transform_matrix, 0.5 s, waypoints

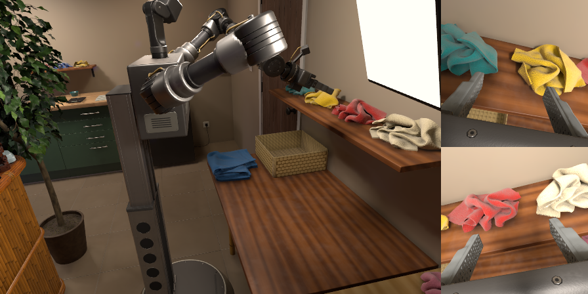R 616 -208 593, 88 9 -47, 10 -99 0, 88. L 606 265 587, 87 9 -49, 10 -100 0, 79. Base. Camera 201 -1174 822, 5 92 -40, 100 -8 -6
right matrix: 0.467 0.102 0.878 0.616 0.049 -0.995 0.090 -0.208 0.883 0.002 -0.469 0.593; gripper: 0.088
left matrix: 0.491 0.099 0.865 0.606 0.050 -0.995 0.086 0.265 0.870 0.001 -0.494 0.587; gripper: 0.079
base: 0.000 0.000 0.000

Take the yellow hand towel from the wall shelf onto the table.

right matrix: 0.468 0.102 0.878 0.618 0.049 -0.995 0.090 -0.209 0.883 0.001 -0.470 0.592
left matrix: 0.627 0.101 0.773 0.648 0.062 -0.995 0.080 0.222 0.777 -0.002 -0.630 0.557; gripper: 0.062
base: 0.000 0.000 0.001
